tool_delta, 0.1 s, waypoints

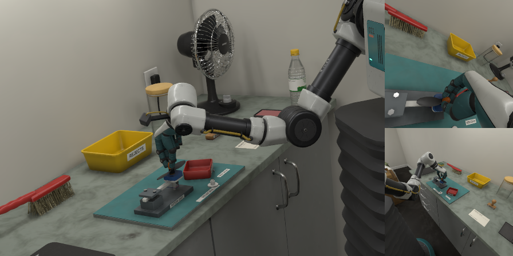R -150 635 1638, 1 100 0, -50 1 87, 6, tips 16 35 124, 24 55 125, 6 58 124, -10 40 61, -21 40 55. Base. Camera 742, -4 31 95, 99 14 0

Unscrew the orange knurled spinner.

R498501500499500472494t501520492i498490496m499491496r500500498l500500499 B500500500
